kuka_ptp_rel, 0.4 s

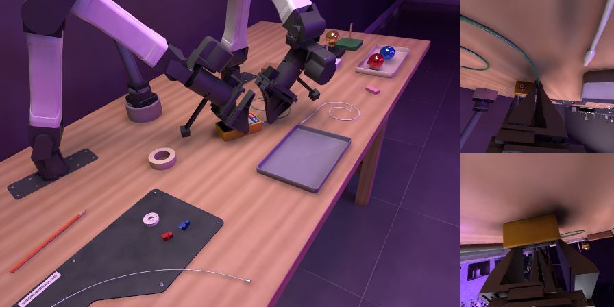R joints 60 19 117 -2 83 -6, 280 110 19, 25 68 -69, -94 35 1, 59. L joints 9 15 115 63 51 -111, 325 185 17, -27 -59 -76, 91 -42 1, 5. Camera 837 -436 499, -60 54 -59, 71 70 -7

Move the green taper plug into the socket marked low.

R: GRIP(49.4)
L: PTP_REL {A1 0.08, A2 -0.02, A3 0.21, A4 -0.49, A5 -0.58, A6 2.44}
L: GRIP(0.0)
